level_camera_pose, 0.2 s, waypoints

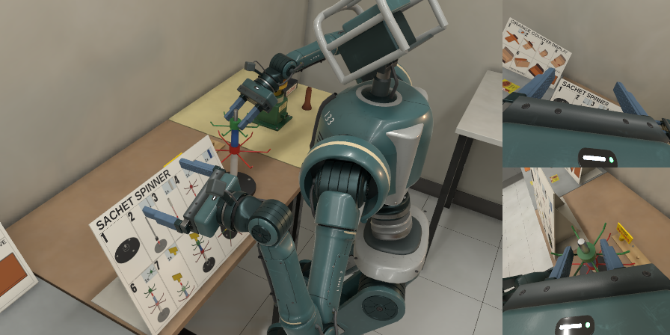R -9 764 1284, -62 59 -52, -65 -1 76, 51. L -123 599 758, -87 7 49, 45 -29 85, 110. Base. Camera 1004, 3 58 81, 100 -5 0
R498691571438559448435499576051 L469650440413507549545471585110 B500500500

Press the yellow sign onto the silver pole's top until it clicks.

R501688574
